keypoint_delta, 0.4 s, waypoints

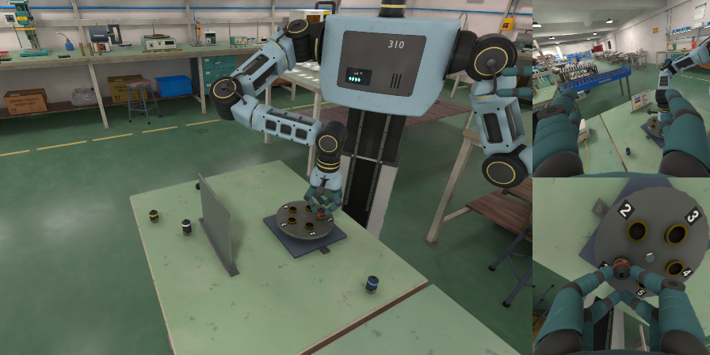R 173 516 711, 3 100 8, -94 0 34, 18, tips 19 -16 131, 19 18 131, -19 6 127, -19 -6 127. L 452 120 513, -100 7 -2, -1 16 99, 112, tips 19 66 131, 19 -66 131, -19 -66 131, -19 66 131. Base. Camera 596, 1 51 86, 100 -2 0

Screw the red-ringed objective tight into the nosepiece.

R505500494482501476546501495t500511496i500481493m500495498r500504498 L500500500501500501501500501 B500500500
